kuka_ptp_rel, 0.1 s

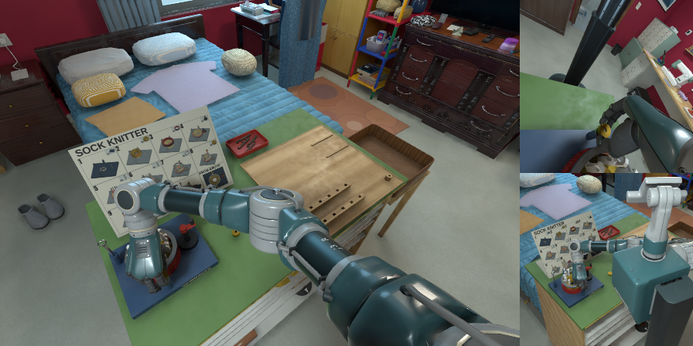R joints 59 -1 -78 55 92 -96 -114, 446 115 99, 0 1 -100, -98 21 0, 19, tips 15 29 124, 24 62 125, 6 64 126, -10 40 65, -21 40 58. Torso joints 804. Base. Head -20 47. Camera 129 -28 745, 64 -23 -73, -34 -94 0

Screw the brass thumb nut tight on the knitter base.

PTP_REL {A1 -1.65, A2 2.88, A3 2.10, A4 3.95, A5 -0.27, A6 4.09, A7 8.27}
GRIP(3.2)
SET_thumb({thumb_x 0.1, thumb_y -1.5, thumb_z 0.2})
SET_ring({ring_x 0.0, ring_y 0.0, ring_z -1.2})
SET_little({little_x 0.0, little_y 0.0, little_z -1.3})
